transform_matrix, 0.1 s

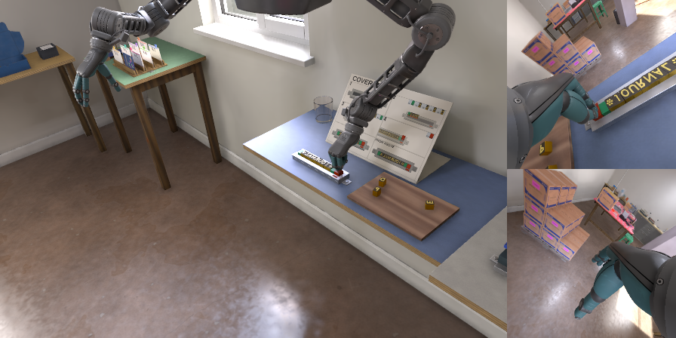R 583 -253 429, 0 0 -100, 100 0 0, 96, tips 15 -12 123, 21 106 124, 4 106 125, -13 107 122. L 58 262 37, -1 0 -100, -98 17 1, 0, tips 16 -41 124, 19 -50 125, 6 -44 72, -10 -41 63. Base. Camera 1063 957 891, -54 -63 -56, -68 72 -14
right matrix: 0.000 1.000 -0.001 0.583 1.000 0.000 0.001 -0.253 0.001 -0.001 -1.000 0.429; gripper: 0.096; thumb: 0.015 -0.012 0.123; index: 0.021 0.106 0.124; middle: 0.004 0.106 0.125; ring: -0.013 0.107 0.122
left matrix: -0.175 -0.985 -0.012 0.058 -0.985 0.175 -0.002 0.262 0.004 0.012 -1.000 0.037; gripper: 0.000; thumb: 0.016 -0.041 0.124; index: 0.019 -0.050 0.125; middle: 0.006 -0.044 0.072; ring: -0.010 -0.041 0.063
base: 0.000 0.000 0.000

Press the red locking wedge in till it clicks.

right matrix: 0.000 1.000 0.000 0.583 1.000 0.000 -0.001 -0.254 -0.001 0.000 -1.000 0.430
left matrix: -0.175 -0.985 -0.005 0.059 -0.985 0.175 0.004 0.262 -0.003 0.006 -1.000 0.024; thumb: 0.016 -0.054 0.119; index: 0.019 -0.036 0.120; middle: 0.006 -0.044 0.069; ring: -0.010 -0.041 0.061
